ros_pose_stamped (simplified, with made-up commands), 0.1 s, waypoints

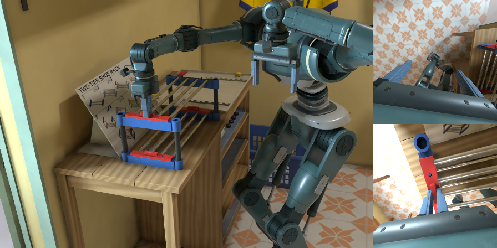R 593 -39 205, 0 0 -100, -69 -72 0, 11. L 300 279 353, -1 0 -100, 48 -88 0, 110. Base. Camera 962 1281 784, -33 -85 -42, -92 38 -5
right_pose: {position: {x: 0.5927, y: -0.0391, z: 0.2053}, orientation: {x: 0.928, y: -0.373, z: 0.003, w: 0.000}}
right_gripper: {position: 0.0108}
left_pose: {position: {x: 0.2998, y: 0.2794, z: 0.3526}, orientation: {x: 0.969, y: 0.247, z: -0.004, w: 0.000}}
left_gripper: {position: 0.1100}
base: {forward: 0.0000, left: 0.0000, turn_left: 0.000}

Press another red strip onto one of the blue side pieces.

right_pose: {position: {x: 0.5927, y: -0.0391, z: 0.2031}, orientation: {x: 0.925, y: -0.380, z: 0.001, w: 0.001}}
right_gripper: {position: 0.0218}
left_pose: {position: {x: 0.2999, y: 0.2793, z: 0.3520}, orientation: {x: 0.969, y: 0.247, z: -0.004, w: 0.000}}
base: {forward: 0.0000, left: -0.0002, turn_left: 0.001}
